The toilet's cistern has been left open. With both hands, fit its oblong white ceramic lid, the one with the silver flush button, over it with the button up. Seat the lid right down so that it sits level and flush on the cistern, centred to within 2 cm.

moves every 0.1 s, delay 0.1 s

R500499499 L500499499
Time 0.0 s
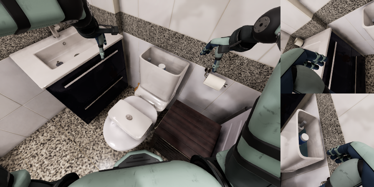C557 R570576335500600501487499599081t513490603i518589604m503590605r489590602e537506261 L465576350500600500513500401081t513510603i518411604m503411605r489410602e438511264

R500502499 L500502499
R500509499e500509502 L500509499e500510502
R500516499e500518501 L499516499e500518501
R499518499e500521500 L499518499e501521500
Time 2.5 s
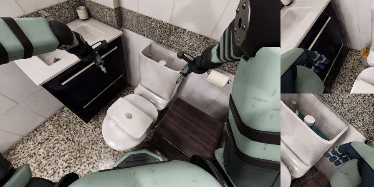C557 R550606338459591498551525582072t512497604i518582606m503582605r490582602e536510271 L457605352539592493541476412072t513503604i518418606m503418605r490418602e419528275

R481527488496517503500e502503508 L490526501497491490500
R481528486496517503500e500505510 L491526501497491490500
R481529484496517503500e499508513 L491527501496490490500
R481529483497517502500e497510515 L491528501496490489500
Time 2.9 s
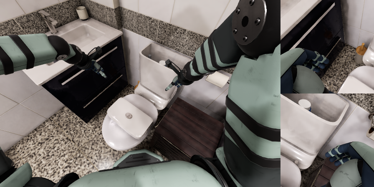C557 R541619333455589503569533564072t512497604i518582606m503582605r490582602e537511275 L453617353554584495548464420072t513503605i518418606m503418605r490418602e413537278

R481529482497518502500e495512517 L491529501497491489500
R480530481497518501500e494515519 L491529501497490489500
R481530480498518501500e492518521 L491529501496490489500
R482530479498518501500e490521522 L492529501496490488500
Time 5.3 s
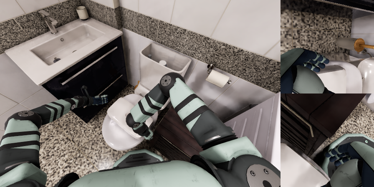C557 R513686300479586547571547447072t513497604i518582606m503582605r490582602e533583309 L441682356590519540530407477072t513503605i518418606m503418605r490418602e404598278

hold
hold
L502498499
R501499499 L502497499
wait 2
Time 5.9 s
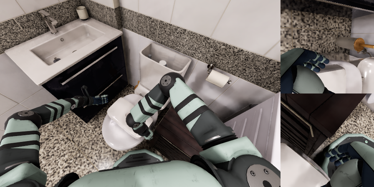C557 R513686300478586546571547447072t513497604i518582606m503582605r490582602e533583309 L441681356590519540530407477072t513503605i518418606m503418605r490418602e404598278

hold
R500506500 L502505499
R499513500 L502512498
R499519501 L503519498
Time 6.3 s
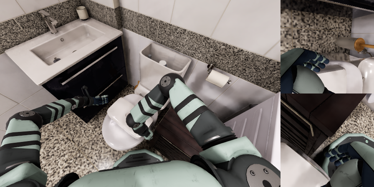C557 R512689300478586546571547447072t513497604i518582606m503582605r490582602e533585309 L441684355590519540530407477072t513503605i518418606m503418605r490418602e405600278

R498523501e502523496 L503523498
R497523501e504526495 L504523497
R496520503e500520494 L506519496
R494513504 L508512494
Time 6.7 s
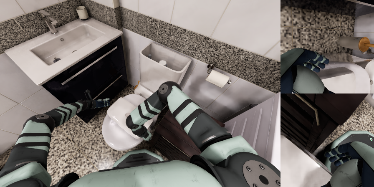C557 R511699301479586546571547447072t513497604i518582606m503582605r490582602e533595306 L443694354590519540530407477072t513503605i518418606m503418605r490418602e412609278

R492506505 L509505492
R491502506 L509501492
R491500506e499504498 L509500492
R493499506e501506499 L511499492
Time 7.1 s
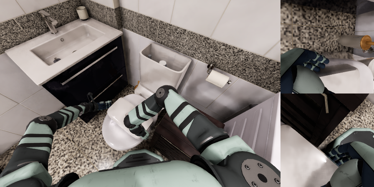C557 R507701304479586546571546447073t513497604i518582606m503583605r490583602e531597305 L446696352589520540531408477072t513503605i518418606m504418605r492416602e411609277

R494499505m500498500e501505499 L511500493
Ri500498500 L510501494r497504501
Ri500496500m500494500r500496501 Lr496506501
R497500503i500495501m500493501r500494501 Lr495507502
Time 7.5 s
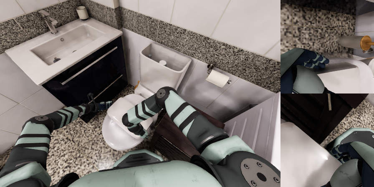C557 R506701305479587546571545446076t513497604i518585604m504586604r490586601e531598305 L447695351589521541532408476073t513503605i518418606m505418605r494414601e410608277

Ri500494501m500492501 L508501495r494507502
Rm500491501r500493501 Lr494508502
R496499503i500493501r500492501 L509501494r493509502
R495499504m500490501r500492501 L510501493r493510502
R494499503502500503500i499492501m499489501r500491501 L510501491497500497500r492511502
R494499502502499503500 L509501487497500496500r492512502
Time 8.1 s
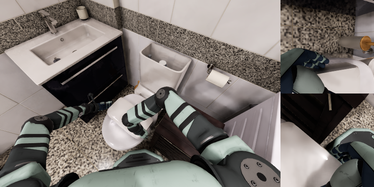C557 R506701304479587545572545447075t513497604i518584604m504585605r490585601e531598305 L447695351589521542533409476073t513503605i518418606m505418605r494413601e409607277

R494499498502498504500i499491502m499488501r500490501 L506502480496499495500r491514502
R494499493502496505500m500488501 L503503473495497495500r491516503
R493498489503495506500m500487501r499490502 L501503467494496494500r490517503
R493498487503494507500i499491502 L499503463494496493500r490518502
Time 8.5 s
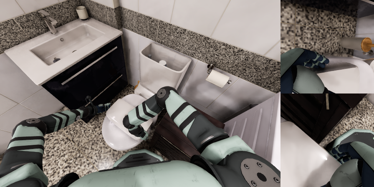C557 R506701301474586545574547452074t513497604i518583605m504584605r490584601e532598305 L443695344586519547532408478073t513503605i518418606m505418605r495413601e403606272

R493498484502493508500m499487501r499490502 L498504459493495492500r489519502
R493498483502493509500i499491501 L498504456493494491500r489519502
R492499482502493509500i499491501m499487500 L498503454493494491500r489519502
R492499483502492509500m499486500r500490501 L498503454493494491500r489519501
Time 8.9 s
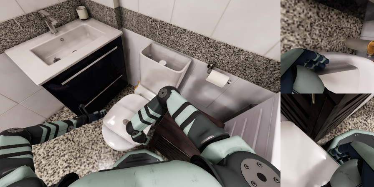C557 R506700292462583541575553461074t513497604i518583605m503584605r489583602e533598306 L437695329582515555528405485072t513503605i518418606m504418605r494416602e394604262

R492498483502491509500i500490501 L499503454494494490500r489519501
R491497484502492509500m500485500 L500502454495494489500
R491497483501492509500m500484500r501489500 L501501454495494489500r490519501
R490496484501492509500i500489502 L501501455495494490500r490519501
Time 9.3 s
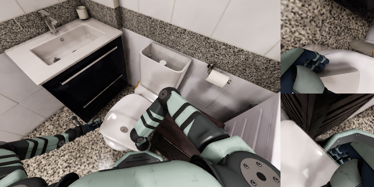C557 R506700283450579535575560472074t513497604i518583605m503584605r489583602e535600305 L431696313576511564522403491072t513503605i518418606m504418605r492417602e388603250

R490496486501493509500m500483500r501489500 L503501459495495490500
R489497487501494509500i500488502r501489501 L504500463496495490500r490520500
R489497489501494508500m500482499 L506499467497496490500r489520500
R489497490501495507500m500481499r500489501 L507499471497497490500r489521500
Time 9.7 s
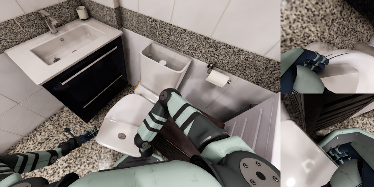C557 R506700276441576529574565481074t513497604i518583605m503585605r490583602e535601305 L426696299570509571517402495072t513503605i518418606m504418605r491416602e385602242

R489497493501497507500i499487501 L509499477497498491500
R489497495501498506500m500480499r500489501 L511498482497499492500
Ri500487501 L513498489497500492500
Lr491522500
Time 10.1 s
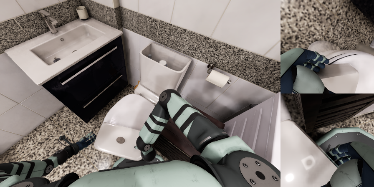C557 R506700273438574526573566484074t513497604i517582605m503584605r489582602e535602305 L424697292568508573515401497072t513503605i518418606m504418605r489417602e384602238

R489497502501501505500i500487501m500479498 L515497497
Ri500487502
Rm500479498
Ri500487502m500479498
R492496502m500478498 L511498499r492522500
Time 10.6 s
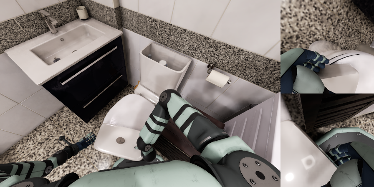C557 R506700273438574526573567485073t513497604i518582605m503583605r489581602e535602305 L424697292568508573515401497072t513503605i518418606m504418605r489417602e384602238

R497497502 L507499501
R503499502501502505500 L502500502
R508500503502503505500r501493500 L499502504
R511503505505505507500r501497500 L499506503r497511500
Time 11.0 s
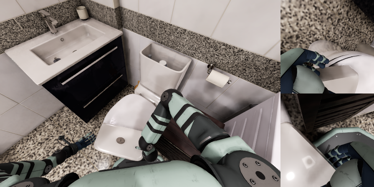C557 R508700273436572527571569484065t513497604i518574607m503575605r489574603e539602306 L422698293568507573512401498072t513503605i518418606m504418605r483431602e385603240

R514507507507507509500i500498500m501491499r500505500 L500509500r500506500
R515510508509509510500i500508499m501497500r499509500 L502513497r500497501
R516511508510510510500i500511499m500509502r499508499 L504515495r500493501e508516498
R513510508510510510500i500510499m500516502r500505499 L506514495r499488501
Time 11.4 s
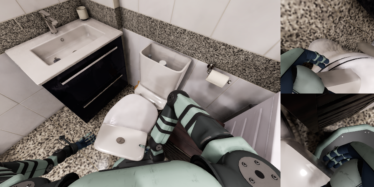C557 R514704277432560542560579485060t513497604i518574606m504564604r490579603e546607305 L422703293569505572509400498072t513503605i518418606m504418605r483439602e387609240

R508508508509508509500m500515501 L509512494r499486501
R498505508506505506500 L516508494r499486501
R489502506503503503500t500503500m500497499r500498500 L522504493t500498500i500501500m500502500r502495500
R485501504t500506501i500496500m500495500r500495500 L519500496t500495500i500504500m500505500r505499499
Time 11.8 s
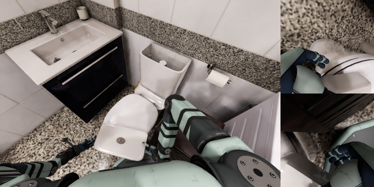C557 R515706282431547555550586489071t513497604i518581606m504580605r490582602e543610303 L426707291569505572509400498072t513503605i518418606m504418605r484426603e390613240

R484500503500500501500t500508500i500493499m500494500r500493500 L517499496t500492500i500508500m500508500r505498499
R487499503t500509500i500490499m500495500r500491500 L514499496t500490500i500510500m500510500
R491499502t500506500i500490500m500495500r500495500 L510499497t500489500i500510500m500511500
R496500500t499497500i500496500m500495500r500495500 Lt500497500i500501500m500501500r501500500
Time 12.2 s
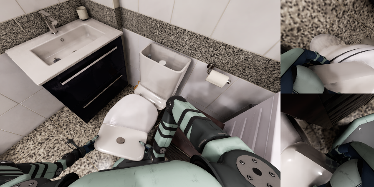C557 R509706283431546556549587489056t513504604i518572605m504573605r490573602e544611303 L433707290569505572509400498054t513494605i518427606m504428605r489424602e390614241

Rt499502500m499500500r500495500 Lt500494500i500502500m500501500r500501500
Rt500519499i500491500m500497500r500494500 Lt500492499i500505499m500503499
Rt502536494i499483498m500493499 Lt500494500i500505500
Rt503545487i499476496m500489498 Lt500495500i500505500m500505500r500501500
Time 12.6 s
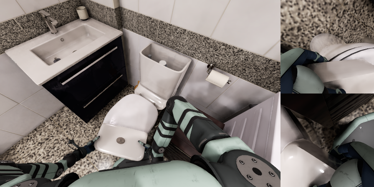C557 R508706283431546556549587489052t513505605i518570605m503569605r490567602e544611303 L433708289569505572509400498045t513486604i518429605m504429605r490424602e391614241

Rm500491498r500494499 Lt500494499i500507500m500505500r500502500
Rt503544486i500475495m500490498 Lt500493499m500506500
Lt500492498i499508499m500506499r500502500
R501501500r500494499 Lt500491498i499509499r500502500
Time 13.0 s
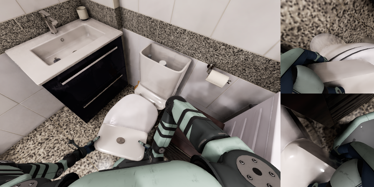C557 R508706283430545556548587490048t514508605i518569605m503567605r490567602e543611303 L433708289569505572509400498043t513486604i518429606m504430606r490425602e391614241

L502498500t500489498m500507499r500502500
Lt501488498i500510499r500502500
R500499500 L502496500t501487498r500502500
R500497500498501499500 L502494500t501486498i500511499m500507499r500502500
R499493502 L502490502499500500500
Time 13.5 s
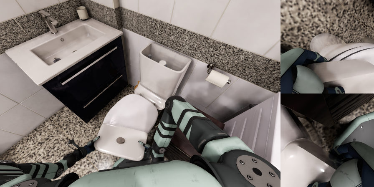C557 R508706283430545556548587490048t514508605i518569605m503567605r489567602e543610303 L433707289569505572509400499042t513485604i518429605m504430606r490427602e390613240

R497489504497500499500e509491507 L501485505t501485497i499513499m500509498r500503500
R495484508t502542486i499473494m501489497e512487509 L499480510499500500500t500484497i499515499m500510498
R493479512e517487509 L497476514t499485496i500518498m500512498
R492476517499501499500e518485509 L495471519t499484496i500519498m500513498r500502500
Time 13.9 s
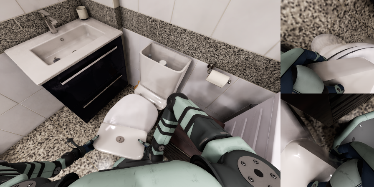C557 R506701285430546554548587487047t515510605i518571605m503568605r489567602e547605306 L432702291569508572510401501042t514482604i517427605m503429605r490428602e387607240

R490475520 L494469522t499483496i500520498r500503500
R490473523 L494468526501500499500t499482495
R493472525 L496467527t499481494i500521497m500514497
R496469527t499541486i500472494m501488497 L500465530
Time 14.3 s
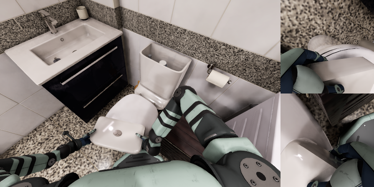C557 R503693293430547554548587486047t515509605i517571605m503568605r489567602e552600309 L429693298569509572511401502042t514482604i518428605m503429605r490429602e384600240

R499467528 L503463532t499479494i499522497m501515497
R503465531500501499500 L507460534
R507463532 L510457535t499477493i499523497r500503500
R510461532 L514455535502501499500t499476492i500524496m500515497r500504500
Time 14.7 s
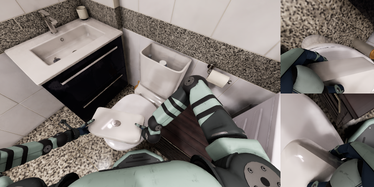C557 R503678307431547555547587485047t515509605i518571605m504568605r489567602e561583313 L429679313569509572510401503041t514482604i517428605m504429605r490429602e381590242

R513460531 L517455533t499475492m500516497
R517459528 L520454531t499474491i500525496
R520458526 L523453528t499473490e502493511
R524455523501501499500 L527452526t500472490i499526495m500517496r500504500
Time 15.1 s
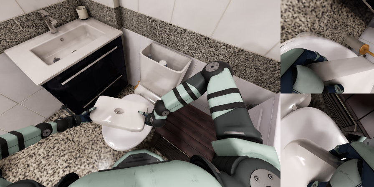C557 R509661319431547555547587485047t515509605i518571605m504568605r489567602e575567311 L435662326570509571510401503041t514482604i518428605m503429605r490429602e381585245

R526455521 L529452524502501499500t500471489i499527495
R527456521t498541486r501494500 L530451523
R527457521500500498500 L531452522t500469488i500528495m501518496r500505500
R528457521 L532453522
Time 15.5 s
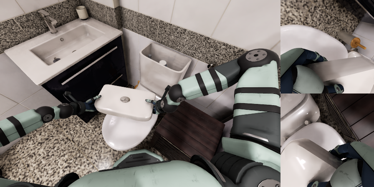C557 R520644329431547555547587485047t515509605i518571605m504568605r490567602e591552302 L446645336570509571510401502041t514482604i517428605m503429605r489429602e382580252

R529458520 L532453522t500467487i500529494
R531459521 L534455522
R533460522 L536456523
R534463522 L537458523
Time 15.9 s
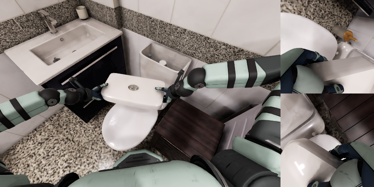C557 R533627338431547555547587485047t515509605i518571605m504568605r490567602e604546288 L459629345570509571510401502041t514482604i518428605m504429605r489429602e388574264

R535465522 L538460523e525487534
R535467523 L538464524
R535471525 L538468525
R533478527 L536473527
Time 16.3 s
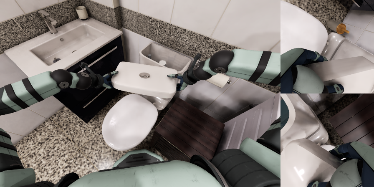C557 R549615348431547555547587485047t514509605i518571605m504568605r490567602e611545279 L475617356570509570510401502041t514482604i518428605m504429605r489429602e399569278

R531483529501501498500 L535479529t499467486i499530494
R530489531 L534485532
R528493532 L532489533
R526496532 L530492532
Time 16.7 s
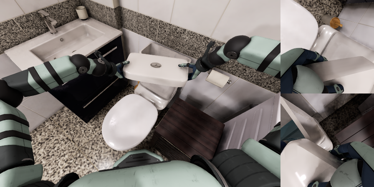C557 R563611361431547556546587484047t514509605i518571605m504568605r490567602e610546281 L489613369570509571510401502041t514482604i517428605m504429605r489429602e414566290

R524498530501499498500 L528493530
R522499526 L526495527
R519499523t497541486r501493499 L523496523
R513499518 L518496517
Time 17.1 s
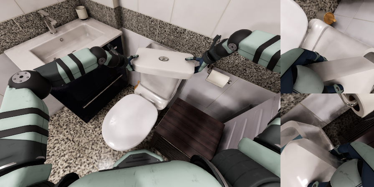C557 R574614374431546555546587484047t514509605i518571605m504568605r490567602e605547286 L500615382570509571510401502041t513482604i517428605m503429605r489429602e430568296

R508499512 L513496512
R504498508 L509494508
R502496505 L507493505
R500495502
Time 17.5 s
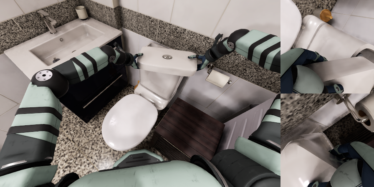C557 R579616380431546556546587484047t514509605i518571605m504568605r490567602e603549290 L505617387570509571510401502041t513482604i517428605m503429605r489429602e437570298

hold
hold
hold
R497496499 L502493501501501499500
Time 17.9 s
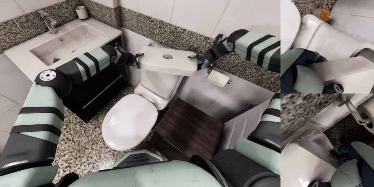C557 R580616380431546556546587484047t514509605i518571605m504568605r490567602e603549290 L505617388570509571510401502041t513482604i517428605m503429605r489429602e438570298

R497500499501501498500 L502496503t498467486m501519495r501505500
R497502500 L502499502
R497501500 L502498501502501499500
R496499499 L501497501
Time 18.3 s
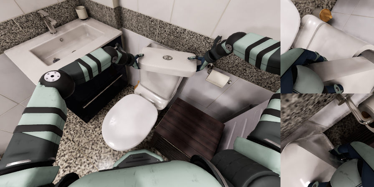C557 R580620380432546557546588484047t514509605i518571605m504568605r490567602e603551290 L505621389571509570511401502041t513482604i517428605m504429605r490429602e440572298

R496498499 L501496500
R497499498 L502496498
R497499499 L502496498
L502496499
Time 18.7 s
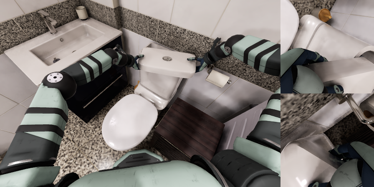C557 R580621381432545557545588485048t513508604i518570605m504567605r490567602e604552291 L505622390571508570510401501041t512483604i518429605m504430605r490430602e440573299

R497497499499500497500 L502494499i500527494m500517496
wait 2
L502495499t499481495i499514498m500509498r500502500
Lt499500500i499500500m501500500r499500500
Lt500501500i500499500m500499500r500499500
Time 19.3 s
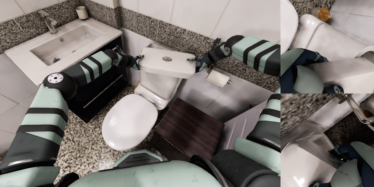C557 R580621381432545557545588485048t512508604i518570605m504567605r490567602e604552291 L506622390571507570510400501042t512484604i518429605m504430605r490429602e440574299

Lr500499500
Li500499500m500499500r500499500
Lt499500500r500499500
Rt500542486i499474495m500489497 Lt500504500i500496500m500495500r500496500
Lt500510500i500494500m500494500r500494500
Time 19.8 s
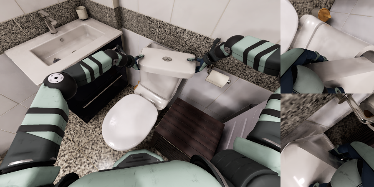C557 R580621381432545557545588485048t512508604i518570605m504568605r490567602e603552292 L506622390572508569510401500047t512487604i518426605m504427605r490425602e440574299

Lm499496500r500494500
L501496499t500505500i500499500m499499500
L500497494500498498500t500504500i500498500m499498500r499495501
L498497484501495497500t500506500i500495500m500494500r499494500
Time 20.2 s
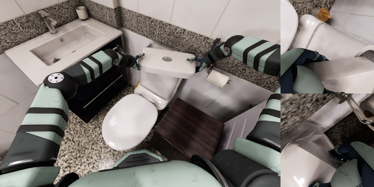C557 R580621381432545557545588485048t512508604i518570605m503567605r490567602e603552292 L506622389571507570509400500060t512495604i518422605m503423605r490418602e439574299

L495498473502492496500t500508500i499493500m500492500r499493500
Rt501543486 L492499463504490494500m500495500
L491500458504488493500i500499500m500499500r500500501
L492500457504488493500i500502500m500502500r500503500
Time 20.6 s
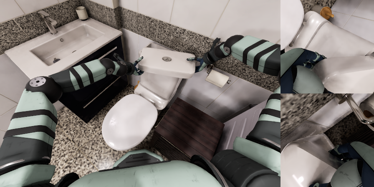C557 R580621382432545557545588485048t512508604i518569605m503567605r490567602e603552292 L503622375560498580502400496075t512503604i517415605m503416605r489411602e424576295

L497498461506488493500i500503500r500504500e482514492
L504497468507487494500r500504500e496517497
L512494477508487494500i500501500r500503500e510513503
Rt502543486 L521492485510487495500e525511508
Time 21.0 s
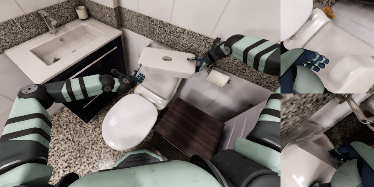C557 R580621382432545557545588485048t512508604i518569605m503567605r490567602e603552292 L505619362543484589494401486072t512503604i517418605m503418605r489416602e421581294

L526491489511486496500
L526490491511486496500r500501500
L524491493510488496500
L519492497508490497500
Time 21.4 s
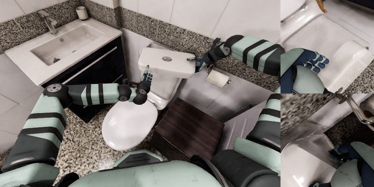C557 R580621382432545557545588485048t512508604i518569605m503567605r490567602e603552292 L515615358523468592493405469073t512503604i518418605m503418605r489418602e437585298

L513494503506494498500
R496497499499501497500 L506497510
R496497500499503497500t503543486 L500498515501502499500
R497496500499505497500 L497498517500505499500
